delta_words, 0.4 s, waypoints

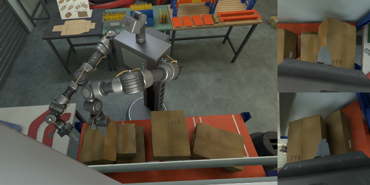R -479 1062 322, 60 60 -53, -75 64 -14, 0. L -261 940 325, 11 91 -41, -97 18 14, 0. Base. Camera 1318, -5 84 54, 100 6 0

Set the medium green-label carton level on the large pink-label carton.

R right 21 down 36 away 1 ccw 1 L right 18 down 37 away 1 tipaway 0 B500500500
